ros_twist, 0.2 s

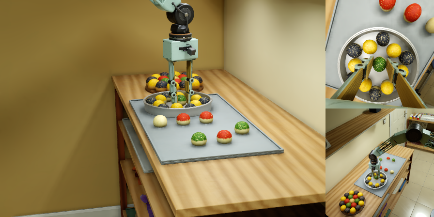R 982 239 59, 0 0 -100, -97 -26 0, 45. Base. Camera 520 -1830 630, 18 94 -28, 98 -19 -2

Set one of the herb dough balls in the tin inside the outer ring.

twist: {linear: {x: 0.004, y: -0.019, z: -0.052}, angular: {x: 0.00, y: 0.00, z: 0.00}}
gripper: {position: 0.045}
cmd_vel: {linear: {x: 0.000, y: 0.000}, angular: {z: 0.00}}
